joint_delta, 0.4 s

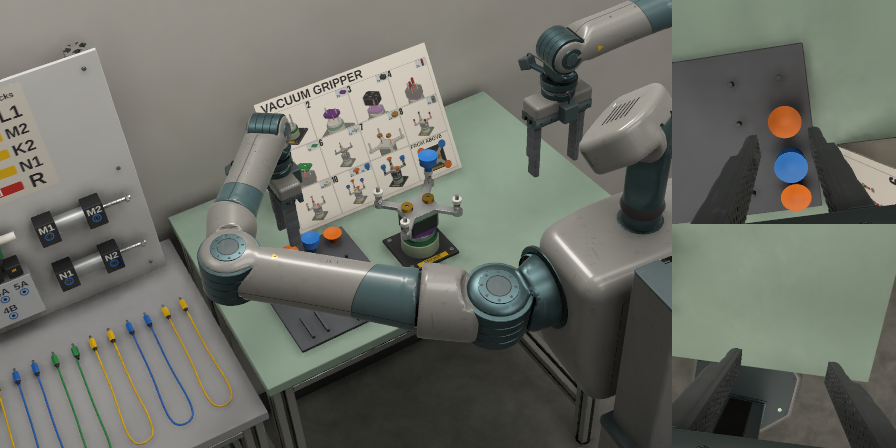R joints 118 32 -96 124 -66 85 -95, 445 -100 178, 0 0 -100, 9 -100 0, 84. L joints 101 60 -96 95 96 -93 -49, 605 426 88, 0 -1 -100, 100 10 0, 49. Torso joints 617. Base. Camera -773 725 1355, 71 -21 -67, -37 -92 -11

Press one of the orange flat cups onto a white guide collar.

R502500501498503502499500 L491509471501487536489500 T497 B500500500
